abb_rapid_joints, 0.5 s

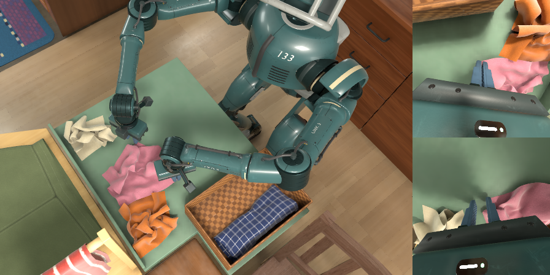R joints 93 22 -101 71 -85 81 -153, 556 -113 20, 1 0 -100, -38 93 0, 22. L joints 103 21 -111 79 106 -77 124, 526 93 54, -1 0 -100, 94 -34 -1, 2. Torso joints 246. Base. Camera 734 437 1212, -28 -31 -91, -79 61 4
T_ROB_R: MoveAbsJ [92.5,21.7,-100.9,71.4,-84.8,81.0,-153.2], vmax, fine, tool0;
T_ROB_R: g_MoveTo 22.2;
T_ROB_L: MoveAbsJ [103.3,20.5,-110.7,78.7,106.3,-77.4,124.4], vmax, fine, tool0;
T_ROB_L: g_MoveTo 1.8;
Set_torso [246.4];
Set_base [0.0,0.0,0.0];

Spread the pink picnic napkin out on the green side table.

T_ROB_R: MoveAbsJ [92.1,19.4,-100.7,71.7,-85.1,80.8,-154.4], vmax, fine, tool0;
T_ROB_L: g_MoveTo 0.0;
